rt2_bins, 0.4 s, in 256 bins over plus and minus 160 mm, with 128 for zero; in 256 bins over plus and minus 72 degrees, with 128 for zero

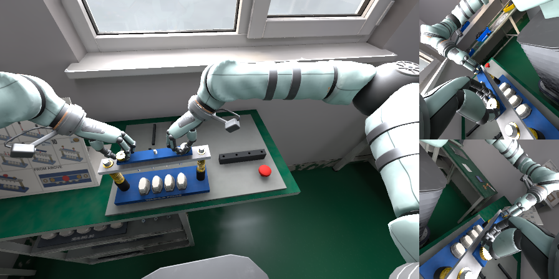R 421 5 203, 0 1 -100, -11 99 1, 0, tips 19 41 100, 20 48 104, 6 50 105. L 424 166 204, 0 0 -100, -4 100 0, 18, tips 13 -26 104, 20 -55 106, 4 -57 106. Base. Head -9 41. Camera 150 -12 551, 64 -12 -76, -16 -99 2

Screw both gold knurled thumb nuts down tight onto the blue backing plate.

0 128 128 128 128 128 128 112 127 101 132 130 150 131 128 150 131 128 128 128 128 128 128 191 128 137 131 129 121 130 128 118 132 128 128 128 128 128
